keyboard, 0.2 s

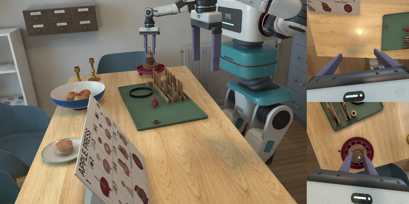R -55 484 1953, -6 98 -21, -96 0 29, 41. L 158 284 971, 0 100 0, -30 0 95, 128. Base. Camera 640, -3 40 92, 100 6 0

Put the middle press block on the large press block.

R> f13 x10
